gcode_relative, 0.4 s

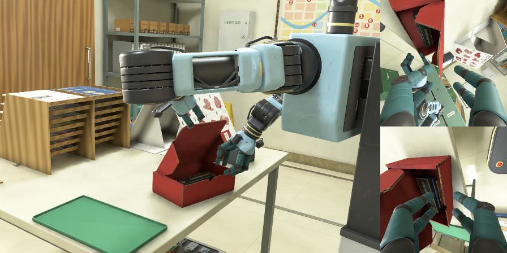R 378 -22 104, 42 27 -87, -91 18 -38, 33, tips 18 -24 131, 19 25 131, -19 25 131, -19 -24 131. L 430 110 282, 31 -71 -63, 86 -6 50, 38, tips 18 27 131, 19 -27 131, -19 -27 131, -19 27 131. Base. Camera -336 911 516, 67 -70 -23, -72 -70 5

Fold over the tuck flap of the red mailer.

T1 G91 G1 X8.4 Y6.5 Z-28.7 A0.0 B0.0 C-0.5 S15.0
T1 M100 (thumb) 0.0 4.1 -1.5
T1 M100 (index) 0.0 -6.8 -2.0
T1 M100 (middle) 0.0 -6.3 -2.0
T1 M100 (ring) 0.0 7.1 -2.0
T2 G91 G1 X-3.5 Y-11.4 Z-19.2 A-0.3 B-3.6 C-1.2 S27.1
T2 M100 (thumb) 0.0 -3.0 0.3
T2 M100 (index) 0.0 2.6 0.7
T2 M100 (middle) 0.0 2.6 0.7
T2 M100 (ring) 0.0 -3.0 0.4
